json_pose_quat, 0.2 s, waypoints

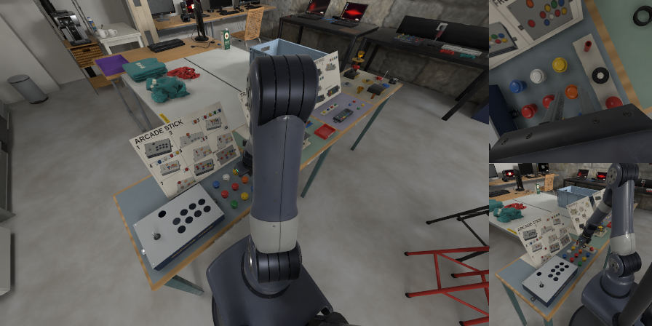R 418 -132 67, 31 1 -95, 2 -100 0, 29. Camera 7 113 711, 55 -33 -77, -51 -86 0
{"arm": {"position": [0.418, -0.132, 0.067], "rotation": [0.002, -0.988, -0.009, -0.156], "gripper": 0.029}}

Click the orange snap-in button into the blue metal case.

{"arm": {"position": [0.418, -0.132, 0.064]}}
